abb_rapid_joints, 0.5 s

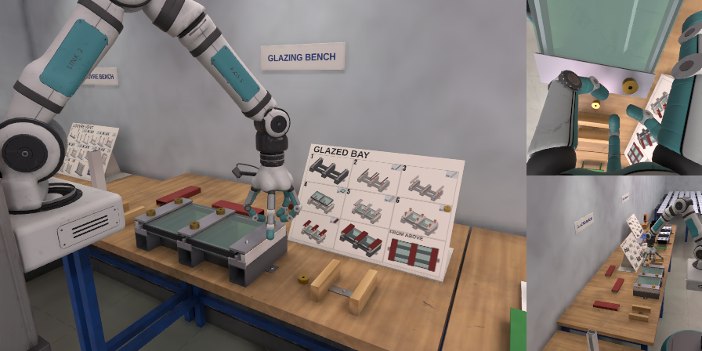R joints 33 29 111 0 40 10, 473 -272 122, 0 0 -100, 72 -69 0, 38, tips 0 -27 133, 113 -37 129, 16 22 133, -16 22 132, -113 -36 129. Torso joints 753. Base. Camera -270 -730 512, 80 52 -30, 54 -84 -2
MoveAbsJ [33.4,29.1,111.0,-0.1,40.1,10.4], vmax, fine, tool0;
g_MoveTo 37.5;
Set_thumb [0.0,-26.5,132.7];
Set_index [112.7,-36.6,128.9];
Set_middle [16.1,21.5,132.8];
Set_ring [-15.7,21.9,132.3];
Set_little [-112.7,-36.2,129.4];
Set_torso [752.8];
Set_base [0.0,0.0,0.0];

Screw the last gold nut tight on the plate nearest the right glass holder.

MoveAbsJ [36.0,29.9,109.7,0.3,40.7,61.5], vmax, fine, tool0;
g_MoveTo 37.7;
Set_thumb [0.0,-26.6,132.7];
Set_index [112.1,-36.8,129.5];
Set_middle [16.1,21.5,133.2];
Set_ring [-15.7,22.0,132.2];
Set_little [-112.0,-36.2,129.2];
Set_base [0.0,0.1,0.0];
